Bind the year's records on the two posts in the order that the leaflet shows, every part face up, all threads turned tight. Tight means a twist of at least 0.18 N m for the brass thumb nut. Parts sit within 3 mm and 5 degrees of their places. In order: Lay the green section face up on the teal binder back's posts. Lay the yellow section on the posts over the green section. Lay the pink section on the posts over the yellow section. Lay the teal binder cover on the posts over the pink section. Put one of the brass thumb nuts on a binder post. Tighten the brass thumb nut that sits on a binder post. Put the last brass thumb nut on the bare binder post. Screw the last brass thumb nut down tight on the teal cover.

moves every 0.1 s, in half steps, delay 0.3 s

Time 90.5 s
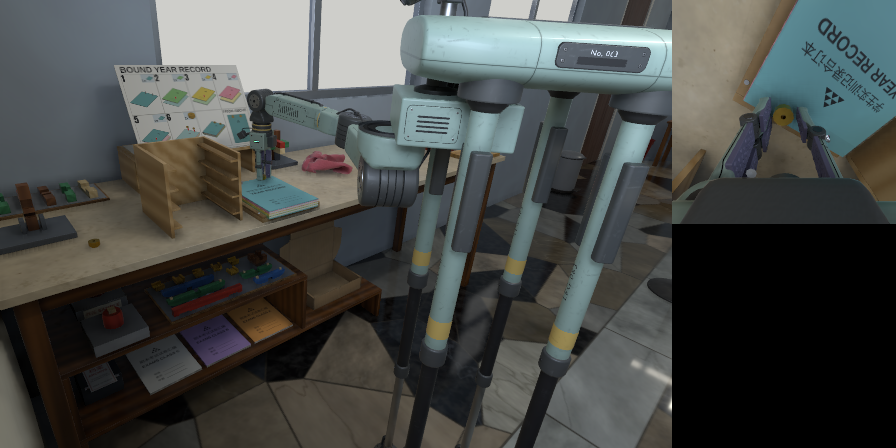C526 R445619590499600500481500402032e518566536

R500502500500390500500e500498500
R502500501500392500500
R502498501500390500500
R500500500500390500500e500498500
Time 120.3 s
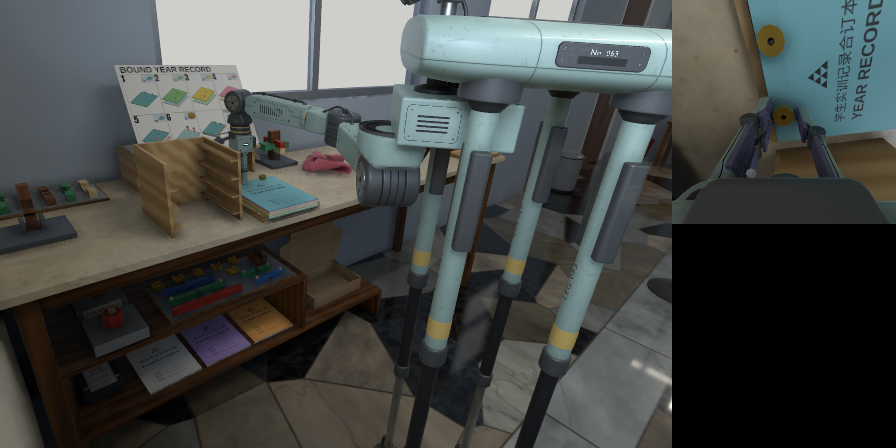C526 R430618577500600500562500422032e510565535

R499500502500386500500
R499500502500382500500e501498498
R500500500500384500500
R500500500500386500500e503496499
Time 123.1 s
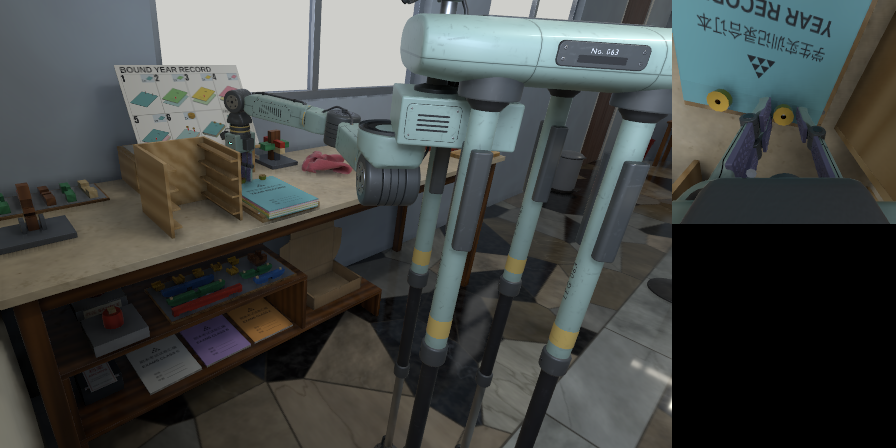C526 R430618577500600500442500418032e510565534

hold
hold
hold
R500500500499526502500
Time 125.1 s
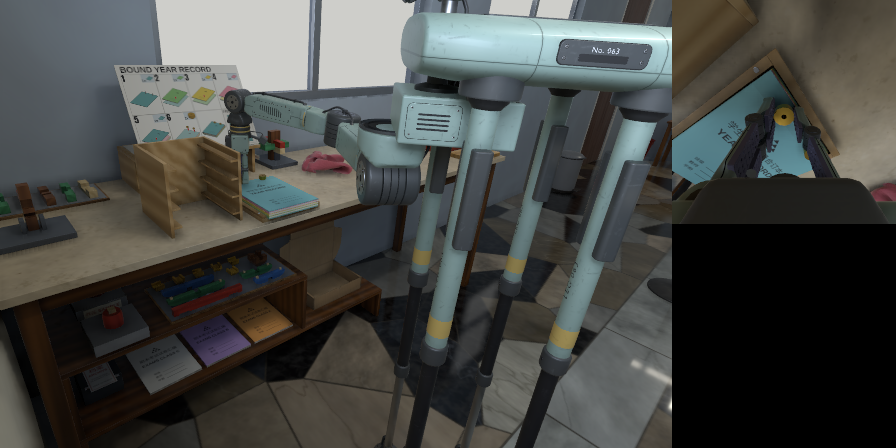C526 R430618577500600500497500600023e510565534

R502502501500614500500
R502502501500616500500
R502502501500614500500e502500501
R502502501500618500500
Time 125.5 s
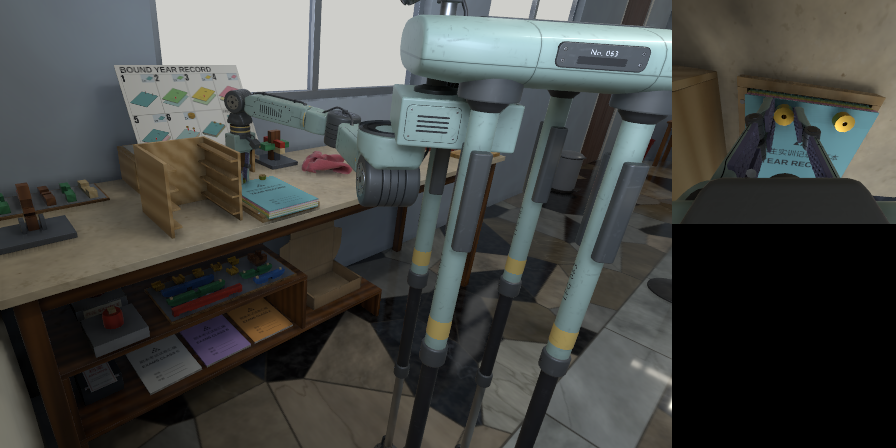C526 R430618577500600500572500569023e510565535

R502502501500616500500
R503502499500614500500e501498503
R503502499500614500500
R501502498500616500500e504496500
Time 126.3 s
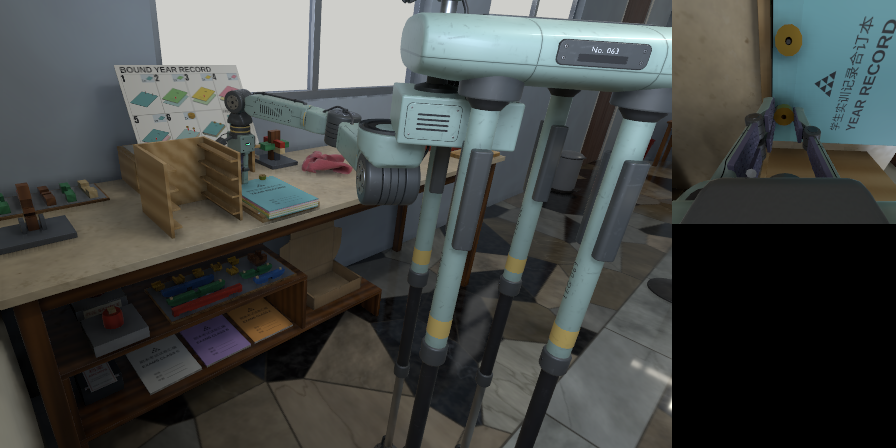C526 R430618577500600500562500422023e510564535

R501502498500546500500
R501502498500514500500
hold
hold
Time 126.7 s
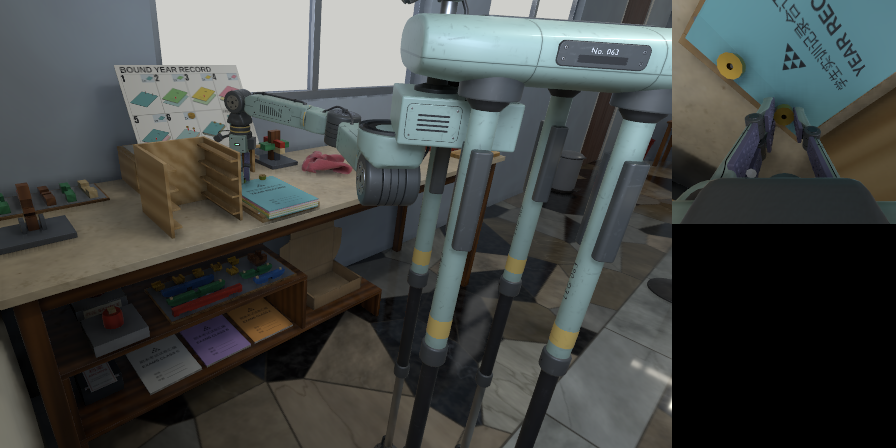C526 R430618577500600500490500401023e510565535

R501502498500498500510
R501502498500498500509
hold
hold
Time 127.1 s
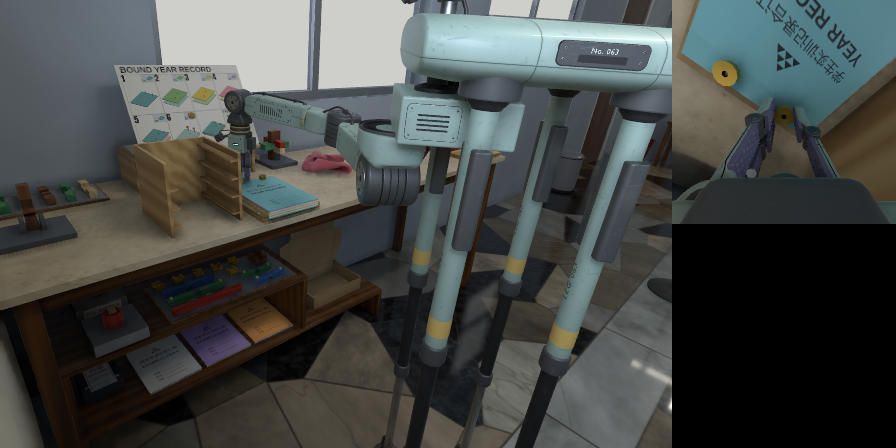C526 R430618577500600500483500401023e510565535

R500500500500474500500
R500500500500430500500e500494500
R500500500500398500500
R500498500500388500500
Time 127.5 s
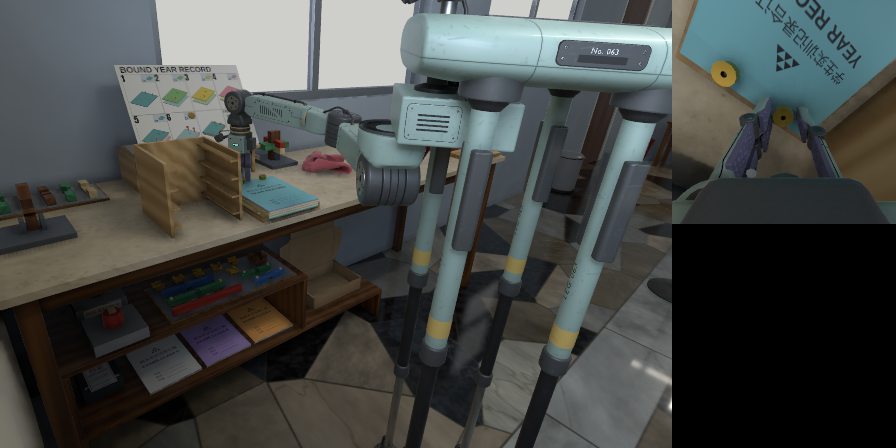C526 R430619577500600500484500401032e510565535

R500500500500386500500e500502500
R500500500500384500500
R501500503500384500500e503496499
R502500501500384500500
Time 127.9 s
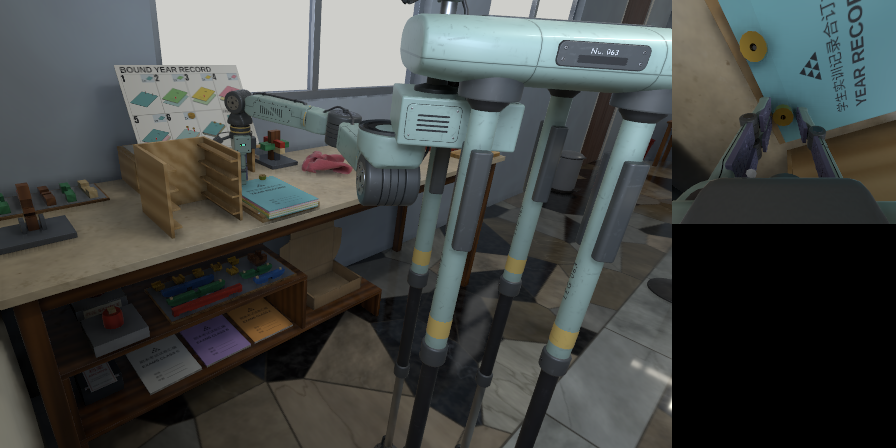C526 R430619577500600500545500410032e510565535

R500500500500384500500
R500500500500382500500e497500501
R499500502500384500500
R499500502500384500500
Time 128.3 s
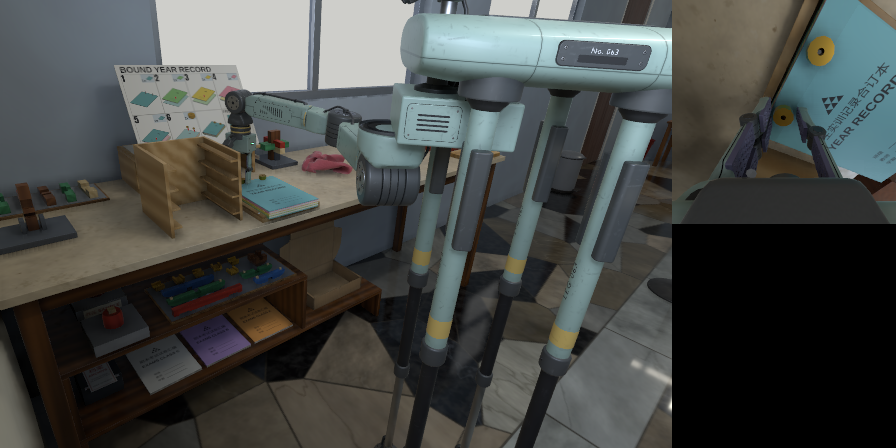C526 R430619577500600500596500472032e511565535

R500500500500384500500e496498500
R500500500500386500500
R500500500502384501500
R500500500502386501500e499496502
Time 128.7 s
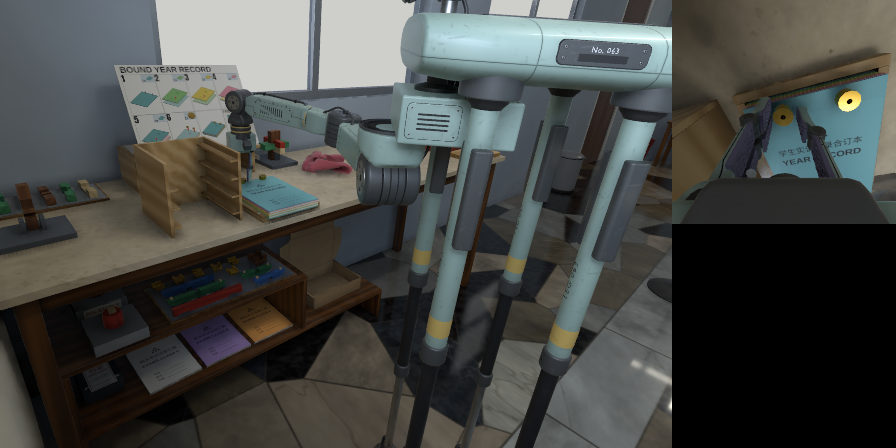C526 R430618577500600500585501553032e510565535

R499500502500386500500
R499500502500386500500
R498500499500384500500e496500500
R500500500500384500500
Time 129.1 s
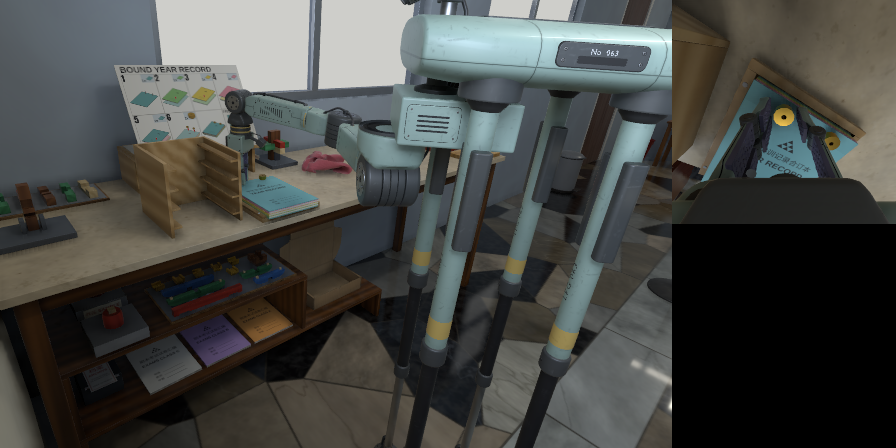C526 R430619577500600500517500599032e510565535

R500500500500384500500
R500502500500386500500e503498499
R498500499502386501500
R500498500502386501500
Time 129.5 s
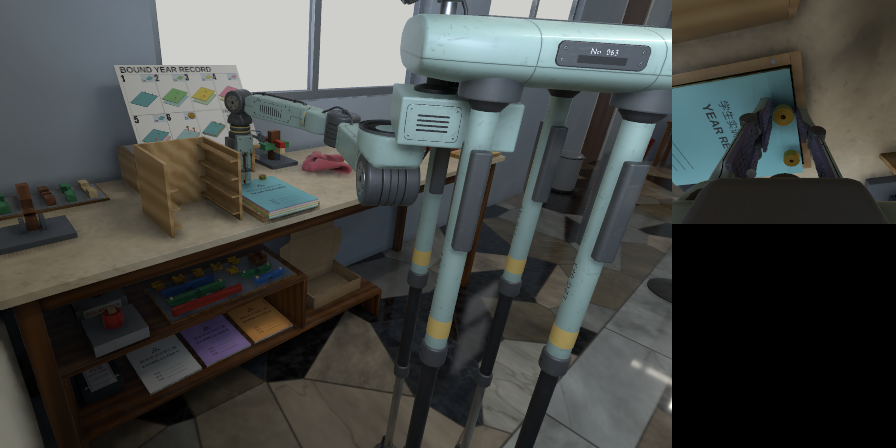C526 R430618577500600500438500579032e510565534

R501500498500386500500e499500502
R501502498500386500500
R500500500500386500500
R500500500500386500500e500498500
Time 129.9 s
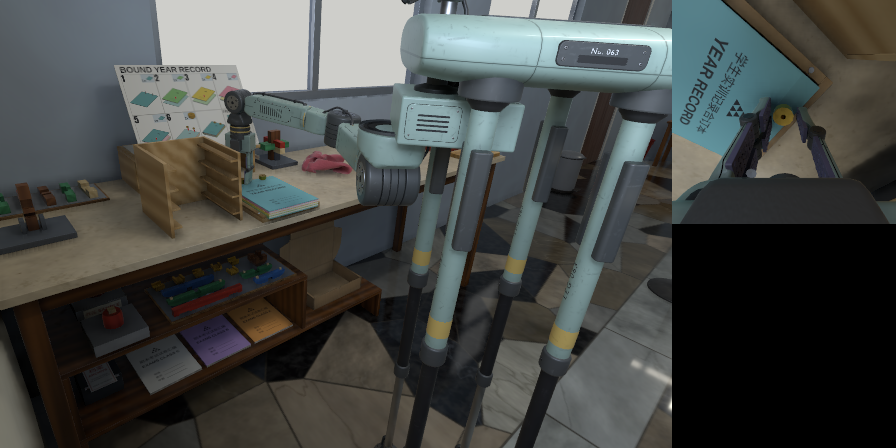C526 R430618577499600500400499508032e510565535

R500500500500408500500
R500500500500452500500
R500500500500486500500
hold
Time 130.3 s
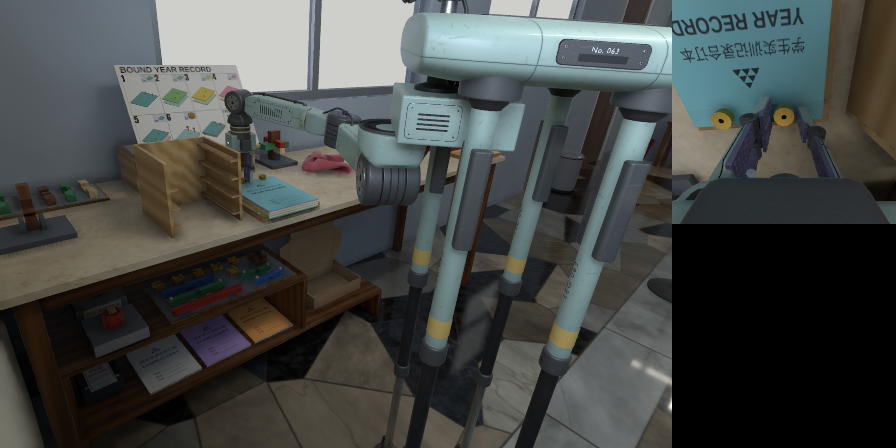C526 R430619577500600500426500433032e510566535

R500500500500500500480
hold
hold
hold
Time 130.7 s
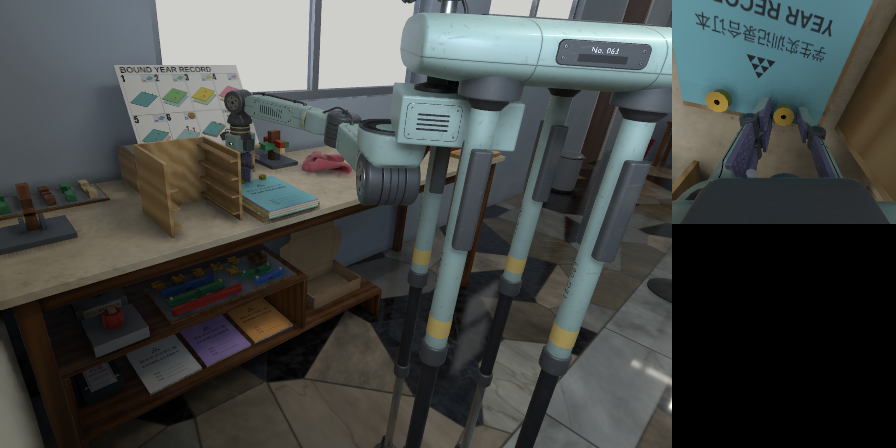C526 R430619577500600500442500418032e510565535

hold
hold
hold
hold
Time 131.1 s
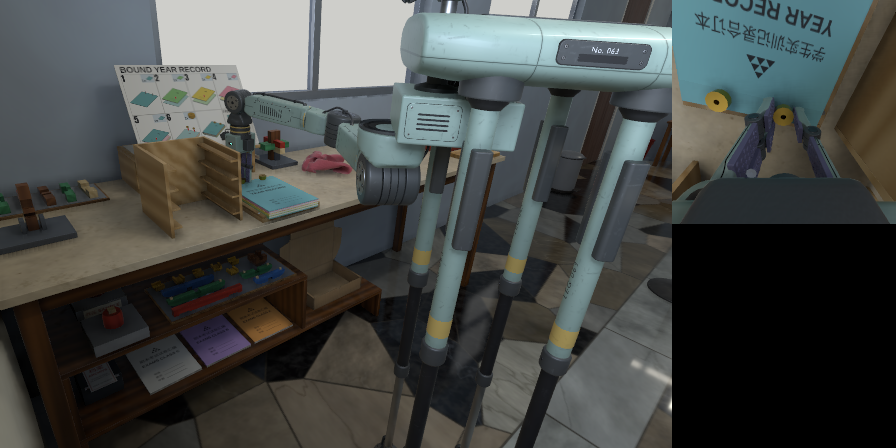C526 R430619577500600500442500418024e510565535

R500500500500526500500
R500500500500570500500e500498500
R500500500500600500500
R500500500500614500500e500498500
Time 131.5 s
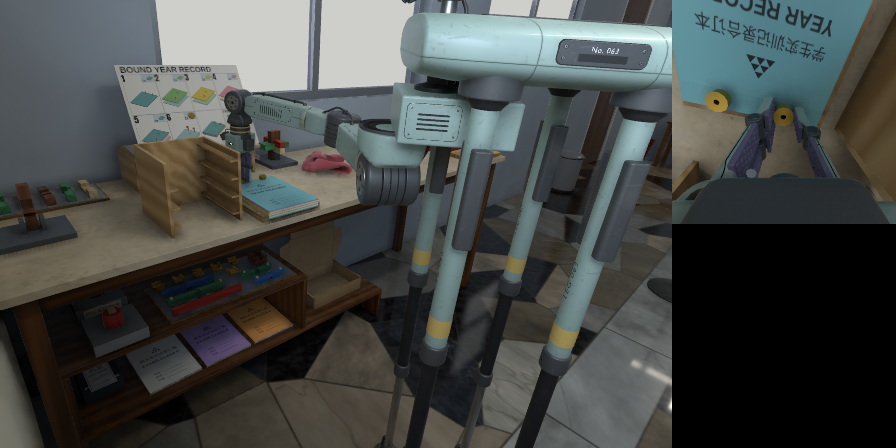C526 R430619577500600500442500418023e510565535

R500500500500614500500
R500500500500616500500e500498500
R500500500500616500500
R500500500500616500500e503498499
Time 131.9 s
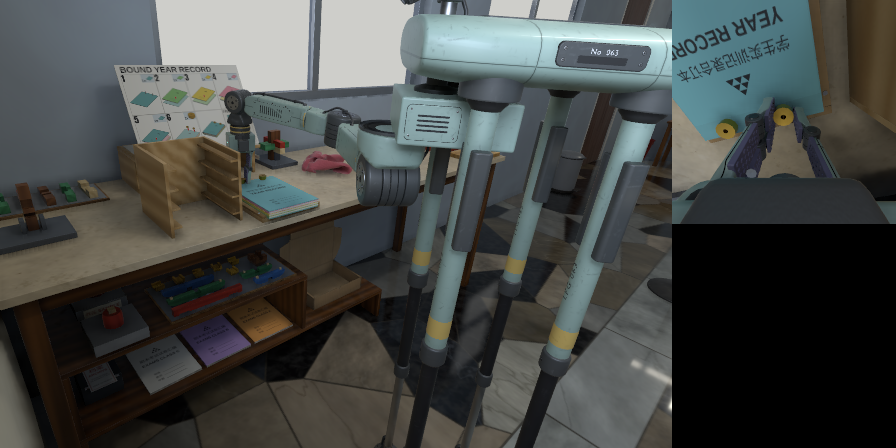C526 R430619577500600500406500467023e510565535

R500500500500616500500
R500502500498614499500e500498500
R500502500500614500500
R500502500500614500500
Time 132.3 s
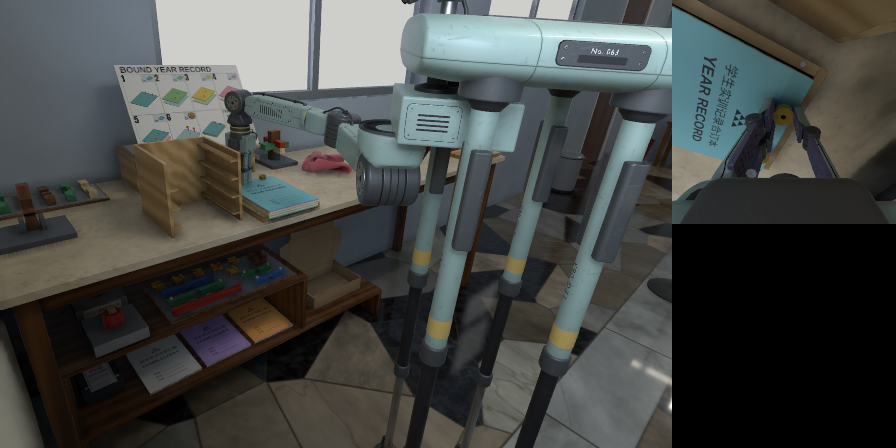C526 R430619577500600500413500549023e510565535

R500502500500618500500e503500499
R500502500500614500500
R500502500500614500500
R500502500499616502500e504498501
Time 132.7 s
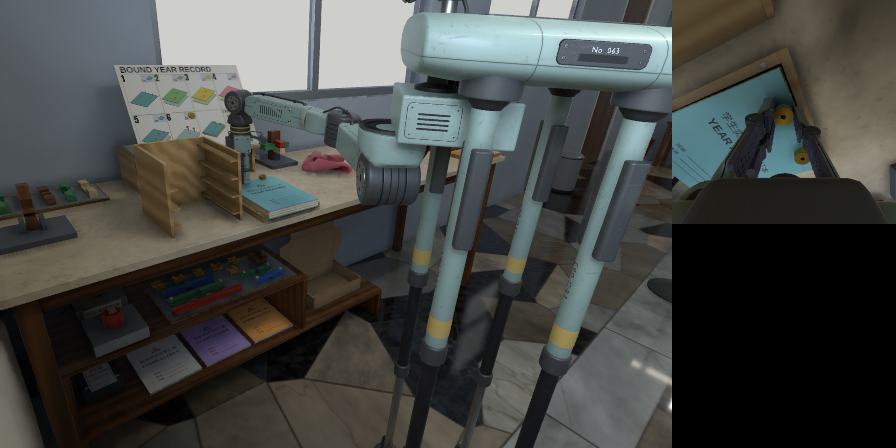C526 R430619577500600500477500597023e510565535

R500502500499616502500
R500502500500618500500
R500502500500616500500e497500501
R500502500500616500500
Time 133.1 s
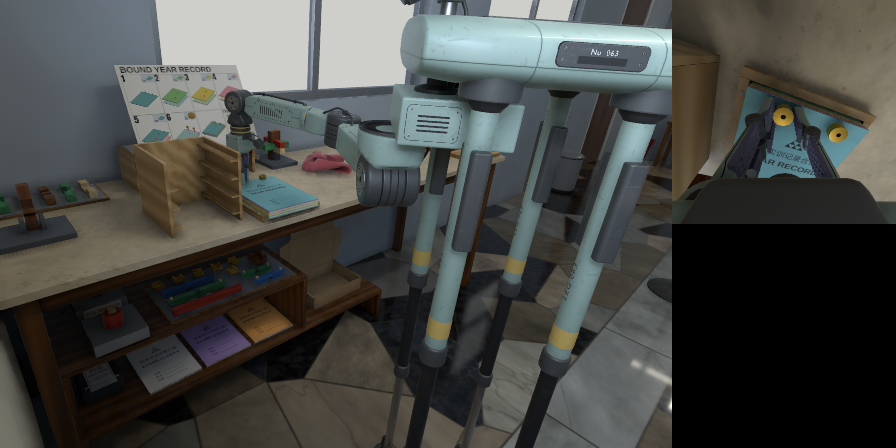C526 R430619577500600500555500583023e510565535

R500502500500616500500e500496500
R500502500500616500500
R500502500500616500500
R500502500500616500500e500502500
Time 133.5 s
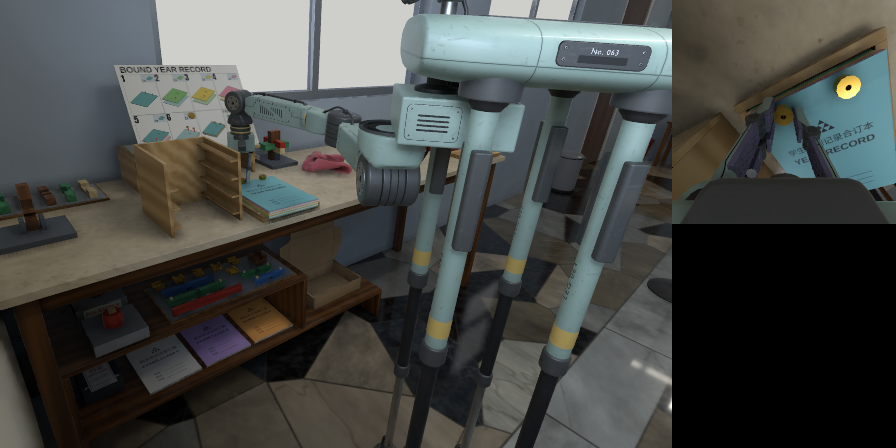C526 R430619577500600500599500514023e510565535

R500502500500614500500
R500502500500616500500e500494500
R500502500500616500500
R500502500500616500500
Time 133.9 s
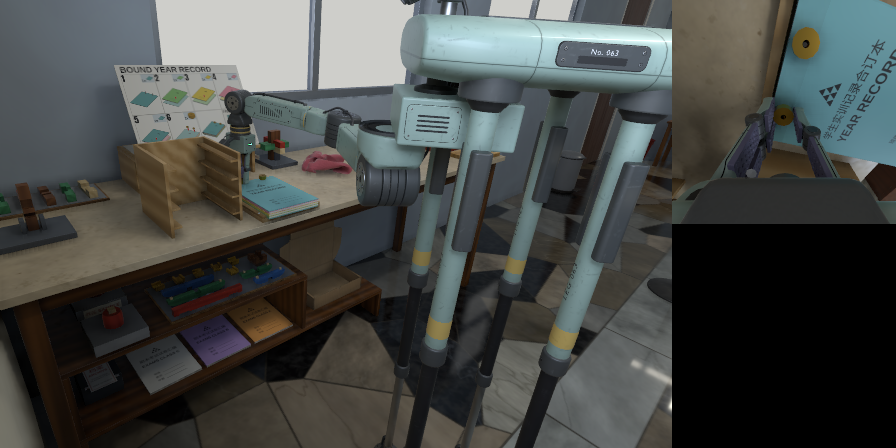C526 R430619577500600500577500437023e510565535

R500502500500592500500e502500501
R500502500500548500500
hold
hold
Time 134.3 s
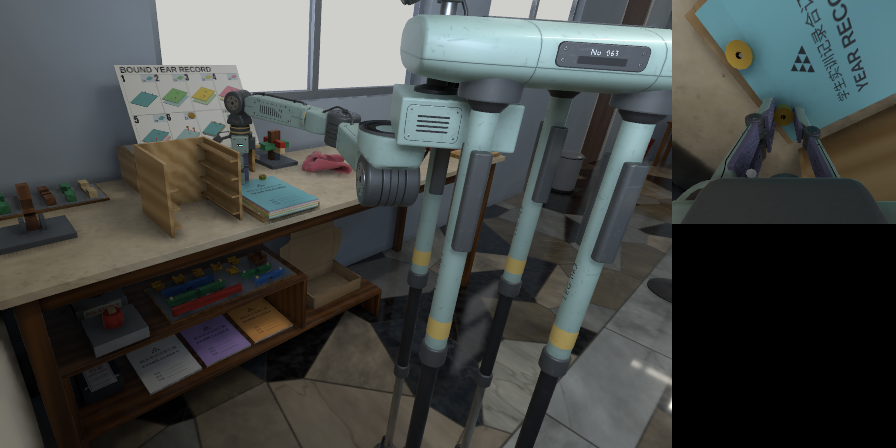C526 R430619577500600500505500400023e510565535

hold
R500502500500498500510
R500502500500498500509
hold
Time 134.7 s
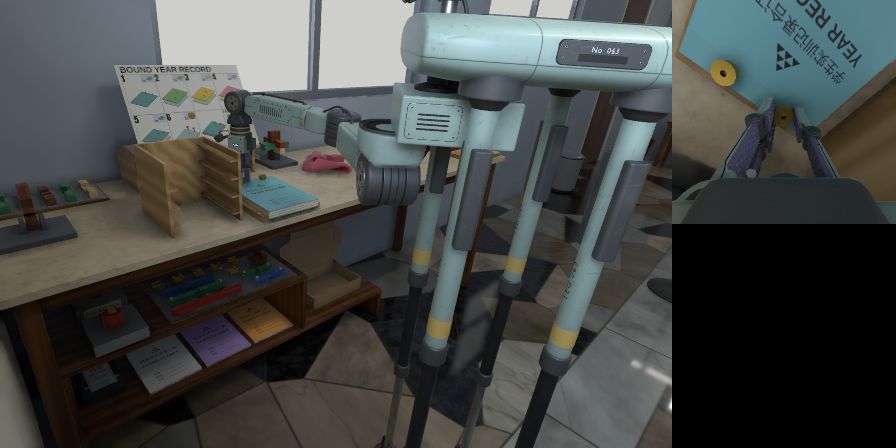C526 R430619577500600500484500401023e510565535

hold
hold
hold
R500498500500476500500
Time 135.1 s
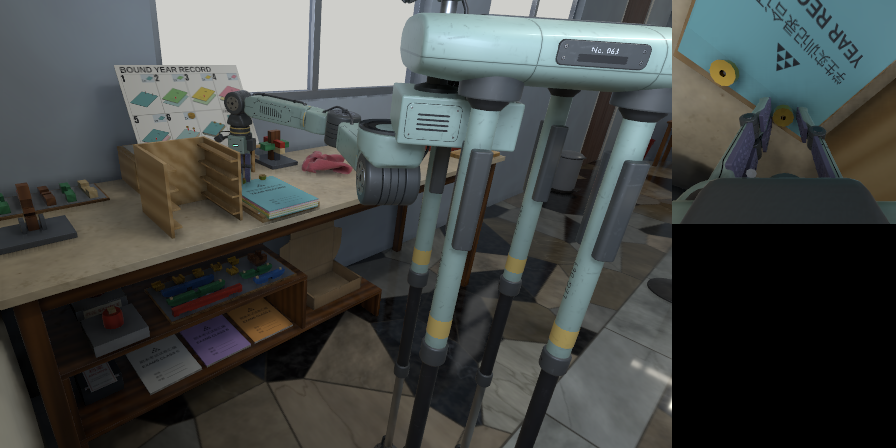C526 R430619577500600500484500401032e510565535

R500498500500432500500
R502500501500398500500e502500501
R500500500500388500500
R502500501500388500500
R500500500500386500500e503496499
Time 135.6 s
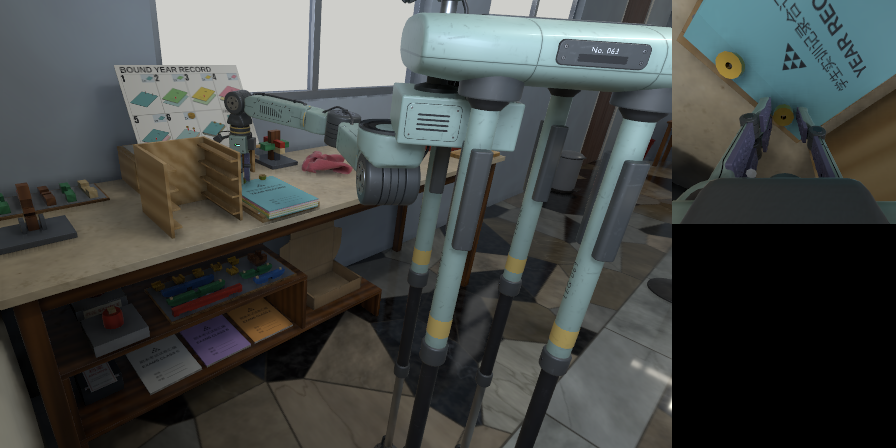C526 R430619577500600500506500400032e510565535

R500500500500388500500
R500498500500386500500
R500500500500388500500e500500500
R502502501500386500500
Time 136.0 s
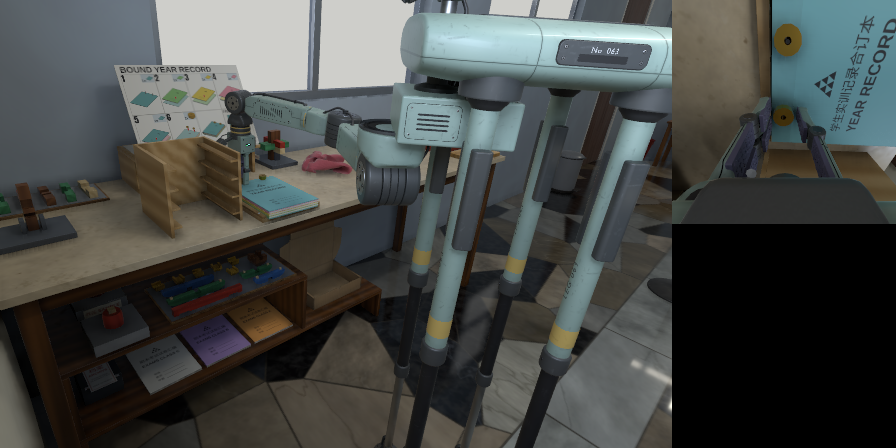C526 R430619577500600500577500436032e510565535

R502500501500386500500
R500500500500384500500e503500499
R497500501500386500500
R499500502500386500500
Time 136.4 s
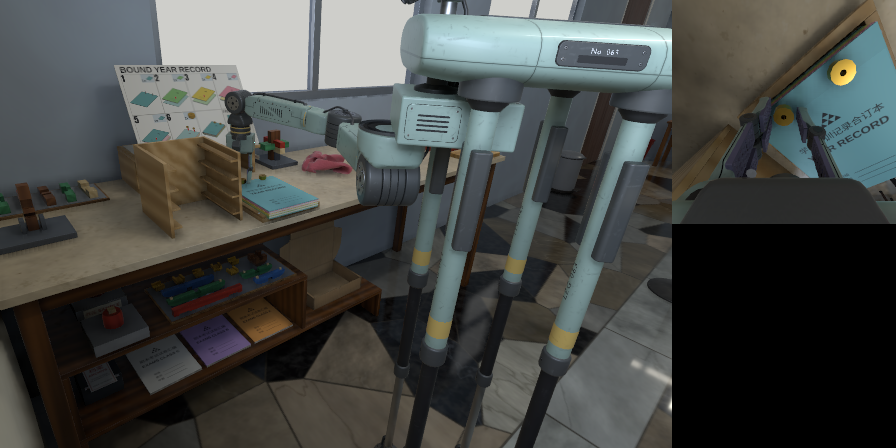C526 R430619577500600500599500512032e510565535

R500500500500386500500e503498499
R500500500500386500500
R500498500500388500500
R498500499500388500500e498498499
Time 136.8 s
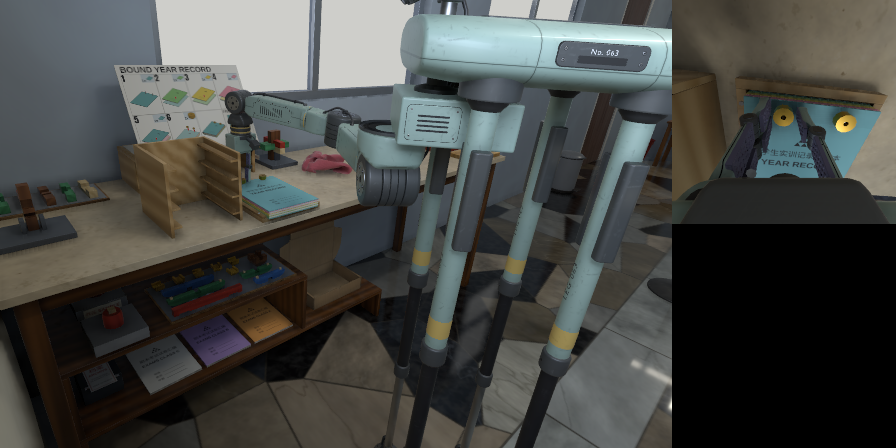C526 R430619577500600500559500581032e510566535

R500500500502388501500
R500500500502384501500
R500500500500384500500e500500500
R498500499500386500500
